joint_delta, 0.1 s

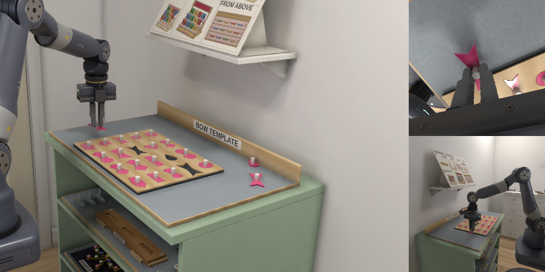R joints -30 31 79 1 70 -51, 465 232 63, 0 1 -100, 98 -17 0, 11. Torso joints 346. Base. Camera -185 -1150 568, 58 74 -34, 80 -60 5

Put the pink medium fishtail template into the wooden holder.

R560483526497493442496 B500500500
